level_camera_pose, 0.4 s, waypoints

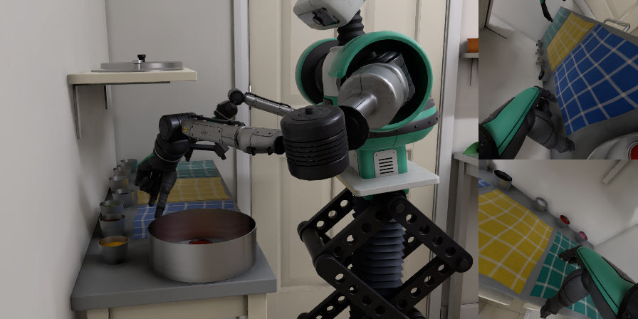R -117 329 1603, 0 100 0, -100 0 -6, 96, tips 15 -12 123, 21 106 124, 4 106 125, -13 107 122, -28 104 102. L -192 327 1052, -28 96 -10, 31 -1 -95, 58, tips 15 3 125, 15 -97 125, 6 -44 74, -10 -40 66, -21 -39 60. Base. Camera 1211, 0 21 98, 100 2 0
R471582651500600500400500494096t500500500i500500500m500500500r500500500l500500500 L452582513472596490531499405058t500500500i500500500m500500500r500500500l500500500 B500500500

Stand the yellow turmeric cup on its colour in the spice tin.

L439582482474596494519499402059
